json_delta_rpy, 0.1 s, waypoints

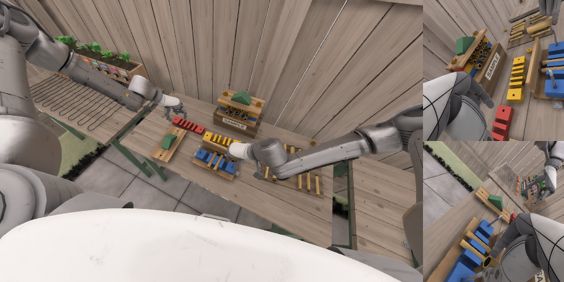R 439 -32 163, 16 -2 -99, 29 96 3, 7, tips 16 35 134, 17 66 135, 7 48 68, -11 47 60. L 606 295 204, 0 0 -100, -47 88 0, 41, tips 12 -11 134, 16 -91 136, 7 -47 80, -11 -43 71. Base. Camera 127 15 770, 54 11 -83, 19 -98 0

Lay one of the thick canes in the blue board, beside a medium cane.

{"right": {"position": {"x": 0.7, "y": 39.1, "z": 1.4}, "rotation": {"roll": 0.3, "pitch": -0.4, "yaw": 0.7}, "grip": 0.00, "thumb": {"thumb_x": 1.8, "thumb_y": 19.8, "thumb_z": -6.6}, "index": {"index_x": 3.1, "index_y": -18.7, "index_z": -6.7}, "middle": {"middle_x": -0.1, "middle_y": -0.5, "middle_z": 0.4}, "ring": {"ring_x": 0.0, "ring_y": -0.6, "ring_z": 0.1}}, "left": {"position": {"x": -0.4, "y": -0.9, "z": 0.6}, "thumb": {"thumb_x": -0.3, "thumb_y": 0.1, "thumb_z": 0.0}, "index": {"index_x": 0.0, "index_y": -0.4, "index_z": 0.0}, "middle": {"middle_x": 0.0, "middle_y": 0.0, "middle_z": 0.1}, "ring": {"ring_x": 0.0, "ring_y": 0.0, "ring_z": 0.1}}, "base": {"forward": -0.1, "left": -0.4, "turn_left": 0.0}}
